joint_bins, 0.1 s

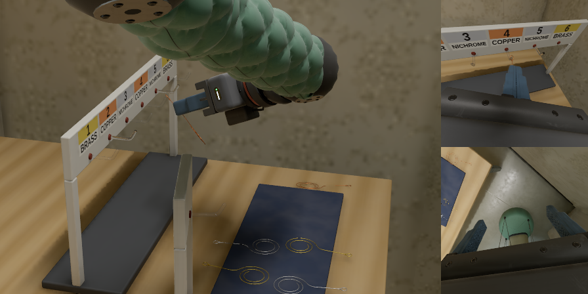R joints 123 23 -147 117 106 -41 71, 669 -125 296, 0 0 -100, 0 -100 0, 110. L joints 71 46 -105 102 1 -75 -77, 872 302 174, 83 35 -43, 33 -94 -12, 0. Torso joints 856. Camera 22 841 543, 75 -53 -39, -58 -82 1

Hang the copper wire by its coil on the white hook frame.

128 128 128 128 128 128 128 255 128 128 128 127 128 129 128 0 128
